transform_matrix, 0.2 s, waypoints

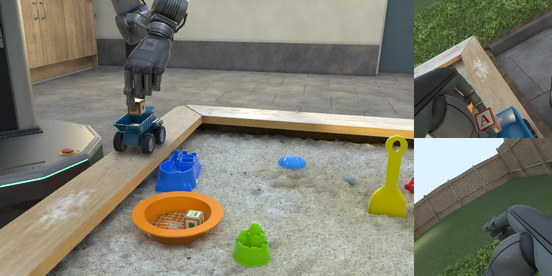R 572 -508 795, 97 11 -24, 19 -90 38, 114, tips 18 -13 147, 25 124 148, 5 125 149, -15 125 145, -33 123 122. L 389 299 434, -16 -7 -98, -70 71 7, 17, tips 18 -31 148, 18 -78 149, 8 -54 75, -12 -52 66, -26 -49 61. Camera 1299 -21 658, -83 47 -32, 49 87 0
right matrix: 0.175 0.193 0.965 0.572 0.414 -0.904 0.106 -0.508 0.893 0.381 -0.238 0.795; gripper: 0.114; thumb: 0.018 -0.013 0.147; index: 0.025 0.124 0.148; middle: 0.005 0.125 0.149; ring: -0.015 0.125 0.145; little: -0.033 0.123 0.122
left matrix: -0.695 -0.700 -0.163 0.389 -0.700 0.711 -0.069 0.299 0.164 0.066 -0.984 0.434; gripper: 0.017; thumb: 0.018 -0.031 0.148; index: 0.018 -0.078 0.149; middle: 0.008 -0.054 0.075; ring: -0.012 -0.052 0.066; little: -0.026 -0.049 0.061

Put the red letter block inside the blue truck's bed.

right matrix: 0.175 0.193 0.966 0.572 0.414 -0.904 0.105 -0.509 0.893 0.381 -0.238 0.794
left matrix: -0.696 -0.698 -0.170 0.358 -0.698 0.713 -0.073 0.303 0.172 0.068 -0.983 0.433; gripper: 0.002; thumb: 0.019 -0.046 0.144; index: 0.020 -0.063 0.145; middle: 0.008 -0.053 0.075; little: -0.025 -0.049 0.061
